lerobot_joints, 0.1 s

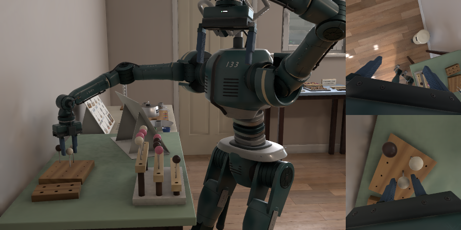R joints 89 54 -112 59 -78 70 -91, 531 -473 94, 0 0 -100, -100 -8 0, 40. L joints 152 50 -124 84 -65 103 -129, 451 352 508, 20 8 -98, 42 -91 1, 110. Torso joints 436. Base. Camera 1102 1010 567, -59 -78 -21, -80 60 -2
{"right_j1.pos": 89.1, "right_j2.pos": 54.1, "right_j3.pos": -112.4, "right_j4.pos": 59.2, "right_j5.pos": -78.1, "right_j6.pos": 70.1, "right_j7.pos": -91.2, "right_grip.pos": 36, "left_j1.pos": 151.7, "left_j2.pos": 49.7, "left_j3.pos": -123.7, "left_j4.pos": 83.9, "left_j5.pos": -65.0, "left_j6.pos": 102.9, "left_j7.pos": -128.8, "left_grip.pos": 100, "t1.pos": 436.4, "forward.pos": 0.0, "left.pos": 0.0, "turn_left.pos": 0.0}

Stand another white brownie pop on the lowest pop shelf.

{"right_j1.pos": 89.1, "right_j2.pos": 54.0, "right_j3.pos": -112.4, "right_j4.pos": 59.1, "right_j5.pos": -78.1, "right_j6.pos": 70.1, "right_j7.pos": -91.3, "right_grip.pos": 24, "left_j1.pos": 151.7, "left_j2.pos": 49.7, "left_j3.pos": -123.7, "left_j4.pos": 83.9, "left_j5.pos": -65.0, "left_j6.pos": 102.9, "left_j7.pos": -128.8, "left_grip.pos": 100, "t1.pos": 436.4, "forward.pos": -0.2, "left.pos": 0.0, "turn_left.pos": 0.0}
